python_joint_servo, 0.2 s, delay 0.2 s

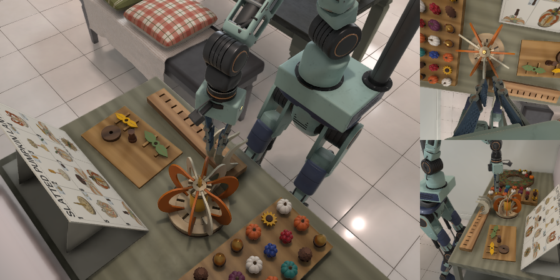R joints 18 17 21 110 -7 53 -17, 468 -2 205, 1 1 -100, 40 -92 0, 16. Torso joints 406. Base. Camera 888 368 939, -45 -42 -79, -73 68 6
arm.servo_j([0.321, 0.301, 0.366, 1.927, -0.126, 0.925, -0.305])
arm.gripper.move(0.016)
torso.move(0.406)
base.move(0.000, 0.000, 0.000)

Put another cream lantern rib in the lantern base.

arm.servo_j([0.381, 0.200, 0.288, 2.071, -0.065, 0.881, -0.153])
